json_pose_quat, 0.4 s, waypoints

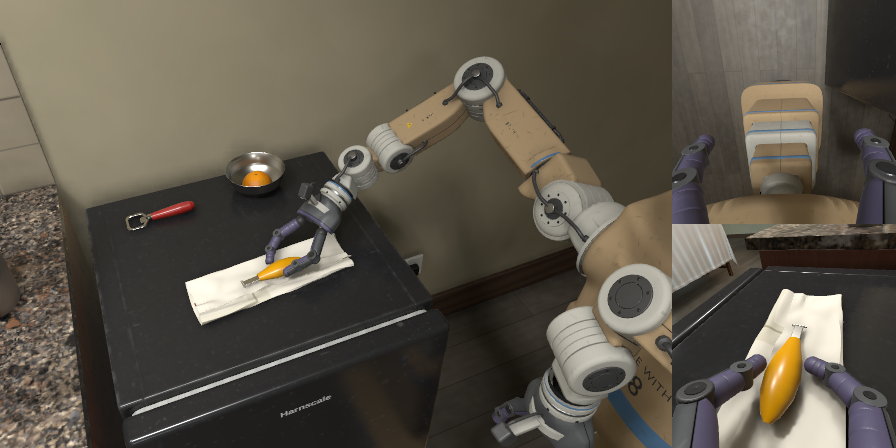R 445 -530 25, 82 35 -45, 33 -94 -13, 35, tips 0 -24 145, 0 27 147. L 283 -20 71, 0 0 -100, 0 -100 0, 126, tips 0 75 146, 0 -74 147. Camera 653 196 775, -30 -69 -66, -92 40 0
{"right": {"position": [0.445, -0.530, 0.025], "rotation": [0.140, -0.845, -0.109, -0.505], "gripper": 0.035, "thumb": [0.000, -0.024, 0.145], "index": [0.000, 0.027, 0.147]}, "left": {"position": [0.283, -0.020, 0.071], "rotation": [0.001, -1.000, 0.000, 0.001], "gripper": 0.126, "thumb": [0.000, 0.075, 0.146], "index": [0.000, -0.074, 0.147]}}

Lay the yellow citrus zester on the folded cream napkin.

{"right": {"gripper": 0.052, "thumb": [0.000, -0.034, 0.146], "index": [0.000, 0.035, 0.147]}, "left": {"position": [0.284, -0.020, 0.071], "rotation": [0.000, -1.000, 0.000, 0.000]}}
